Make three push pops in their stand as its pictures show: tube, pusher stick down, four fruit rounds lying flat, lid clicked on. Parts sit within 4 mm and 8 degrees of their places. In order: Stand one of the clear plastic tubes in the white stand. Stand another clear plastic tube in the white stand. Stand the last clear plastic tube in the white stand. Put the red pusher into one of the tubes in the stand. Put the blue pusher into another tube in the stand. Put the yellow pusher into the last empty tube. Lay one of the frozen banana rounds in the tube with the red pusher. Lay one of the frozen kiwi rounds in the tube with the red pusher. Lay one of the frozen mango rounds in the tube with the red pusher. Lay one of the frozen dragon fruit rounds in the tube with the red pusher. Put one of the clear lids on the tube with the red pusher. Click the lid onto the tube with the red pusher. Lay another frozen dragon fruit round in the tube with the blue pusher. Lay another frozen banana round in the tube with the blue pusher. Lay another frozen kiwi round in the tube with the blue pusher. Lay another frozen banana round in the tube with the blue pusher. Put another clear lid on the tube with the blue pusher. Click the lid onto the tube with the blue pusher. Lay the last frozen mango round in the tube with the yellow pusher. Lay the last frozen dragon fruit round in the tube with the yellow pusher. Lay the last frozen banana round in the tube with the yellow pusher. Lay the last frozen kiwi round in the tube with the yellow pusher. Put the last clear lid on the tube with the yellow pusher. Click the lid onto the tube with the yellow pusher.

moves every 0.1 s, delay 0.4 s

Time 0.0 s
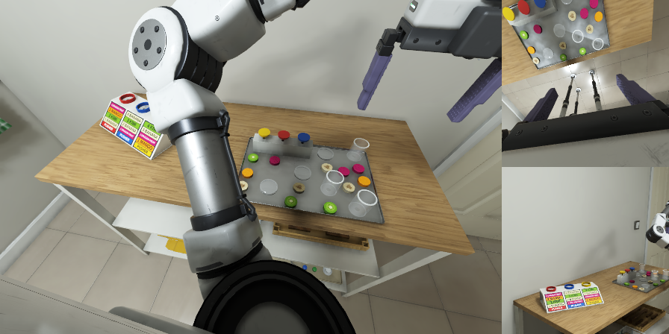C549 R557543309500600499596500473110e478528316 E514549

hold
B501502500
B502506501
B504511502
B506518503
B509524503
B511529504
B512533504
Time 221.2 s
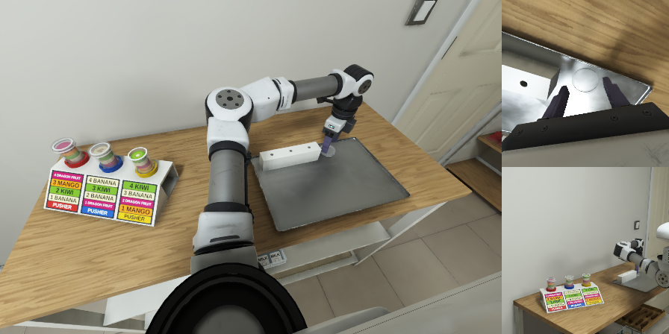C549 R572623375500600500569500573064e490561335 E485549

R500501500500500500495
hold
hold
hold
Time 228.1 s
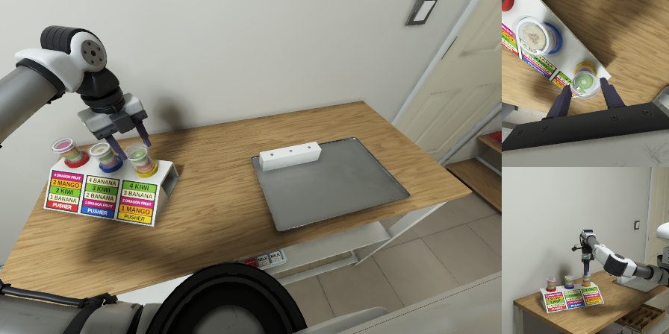C549 R429592342500600500569500573053e409552255 E485549

hold
hold
R500502500
R500504500500500500510
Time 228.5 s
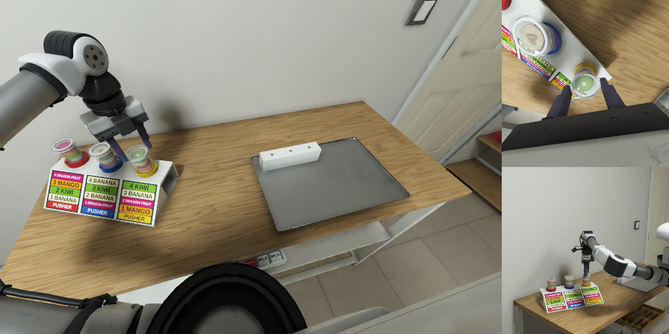C549 R429593342500600500569500573053e409553255 E485549

R500503500500500500509
R500501500
hold
hold
hold
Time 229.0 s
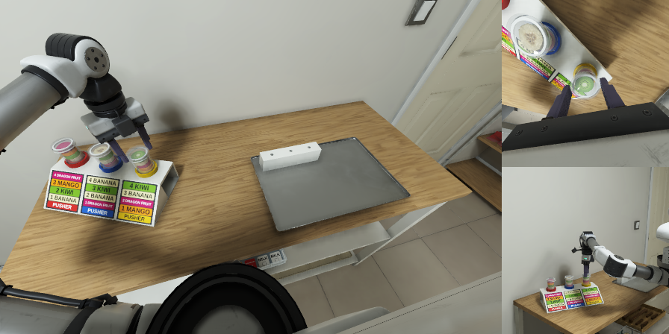C549 R429594342500600500569500573053e409554255 E485549

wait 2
R500493500
R500488499500500500466
R500490499
R500496500
hold
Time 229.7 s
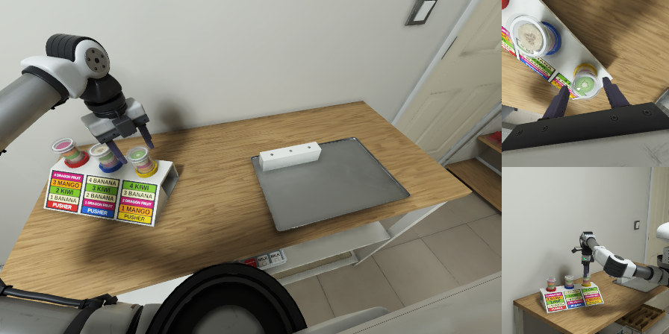C549 R429594342500600500569500573062e409554255 E485549

hold
hold
hold
hold
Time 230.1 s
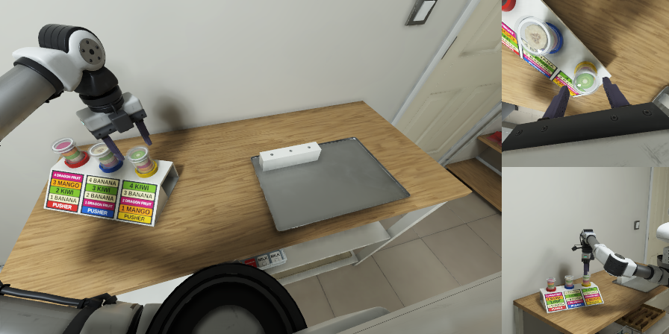C549 R429591342500600500569500573062e409552255 E485549

R500501500
R500504500
R500507500
R500509500
R500510500
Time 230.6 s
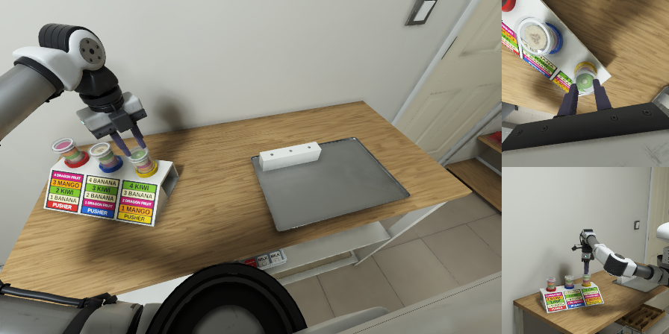C549 R429591342500600500569500573028e409552255 E485549

R500514500
R499516500
R499517500
R500516500
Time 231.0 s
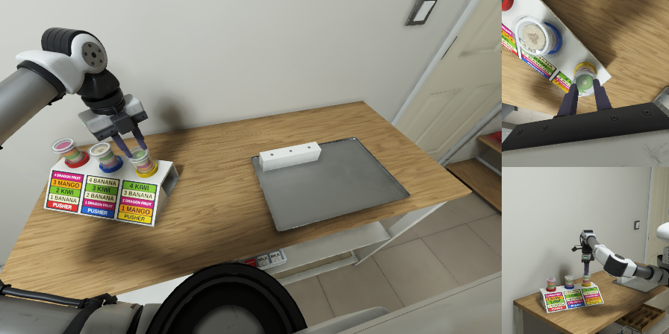C549 R429592342500600500569500573028e409553255 E485549

R500510500
R501505500
R501502500
R501499499
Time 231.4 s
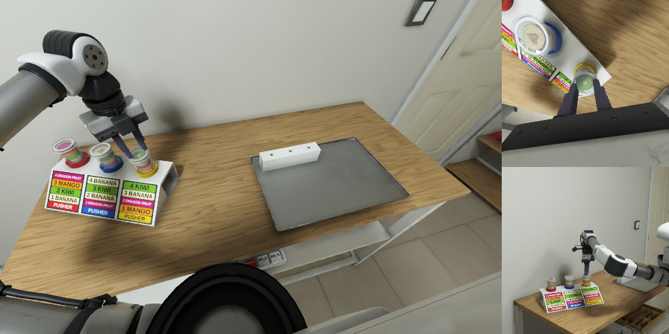C549 R429593342500600501569499573028e409553255 E485549

hold
hold
hold
R500491500
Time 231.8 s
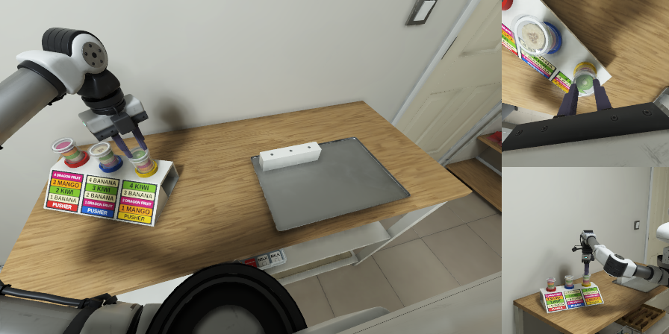C549 R430592342500600500569500573028e409553255 E485549

R501481500
R505470495
R508466489500500500540
R514471480500500500540
R519480474499500500540
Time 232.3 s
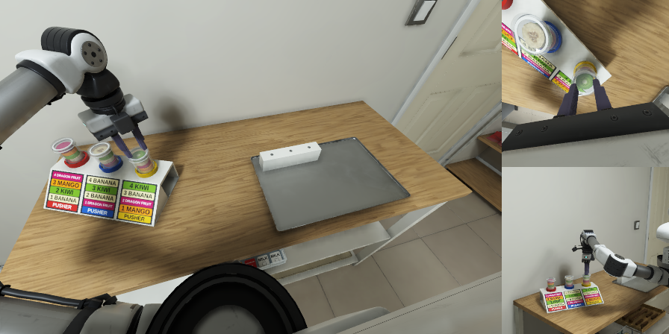C549 R430591341500600500569500573028e409552255 E485549

R518489476499500500538
R513494483e502494486
R506498491
hold
